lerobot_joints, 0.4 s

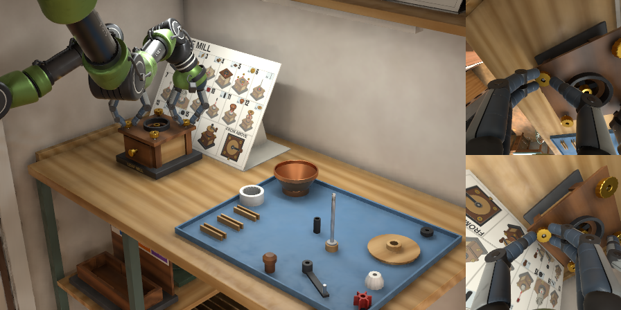R joints -32 33 61 -29 -80 -115, 608 64 125, -12 8 -99, -84 53 14, 18, tips 0 -19 145, 12 16 146, -12 16 147. L joints -4 1 106 15 -79 152, 498 175 125, -13 8 -99, 83 -53 -15, 15, tips 0 18 144, 12 -14 146, -12 -14 145. Torso joints 783. Base. Camera -572 -1283 880, 64 63 -44, 70 -72 -3
{"right_j1.pos": -31.6, "right_j2.pos": 33.0, "right_j3.pos": 60.9, "right_j4.pos": -28.7, "right_j5.pos": -80.0, "right_j6.pos": -114.5, "right_grip.pos": 14, "right_thumb_x.pos": 0.0, "right_thumb_y.pos": -19.0, "right_thumb_z.pos": 144.9, "right_index_x.pos": 11.5, "right_index_y.pos": 16.0, "right_index_z.pos": 145.8, "right_middle_x.pos": -11.5, "right_middle_y.pos": 16.4, "right_middle_z.pos": 146.5, "left_j1.pos": -4.0, "left_j2.pos": 1.4, "left_j3.pos": 105.9, "left_j4.pos": 14.6, "left_j5.pos": -79.3, "left_j6.pos": 152.5, "left_grip.pos": 12, "left_thumb_x.pos": 0.0, "left_thumb_y.pos": 18.0, "left_thumb_z.pos": 144.0, "left_index_x.pos": 11.5, "left_index_y.pos": -14.0, "left_index_z.pos": 145.7, "left_middle_x.pos": -11.5, "left_middle_y.pos": -13.6, "left_middle_z.pos": 145.4, "t1.pos": 783.3, "forward.pos": 0.0, "left.pos": 0.0, "turn_left.pos": 0.0}

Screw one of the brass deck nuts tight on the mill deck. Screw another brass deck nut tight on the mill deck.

{"right_j1.pos": -31.5, "right_j2.pos": 41.3, "right_j3.pos": 46.4, "right_j4.pos": -27.3, "right_j5.pos": -104.9, "right_j6.pos": -59.8, "right_grip.pos": 0, "right_thumb_x.pos": 0.0, "right_thumb_y.pos": -10.3, "right_thumb_z.pos": 142.0, "right_index_x.pos": 11.5, "right_index_y.pos": 11.9, "right_index_z.pos": 144.1, "right_middle_x.pos": -11.5, "right_middle_y.pos": 8.7, "right_middle_z.pos": 143.7, "left_j1.pos": -1.3, "left_j2.pos": 5.9, "left_j3.pos": 100.6, "left_j4.pos": 33.0, "left_j5.pos": -104.3, "left_j6.pos": 98.4, "left_grip.pos": 0, "left_thumb_x.pos": 0.0, "left_thumb_y.pos": 11.9, "left_thumb_z.pos": 142.4, "left_index_x.pos": 11.5, "left_index_y.pos": -8.5, "left_index_z.pos": 143.6, "left_middle_x.pos": -11.5, "left_middle_y.pos": -8.4, "left_middle_z.pos": 143.6, "t1.pos": 783.2, "forward.pos": 0.0, "left.pos": 0.0, "turn_left.pos": 0.0}
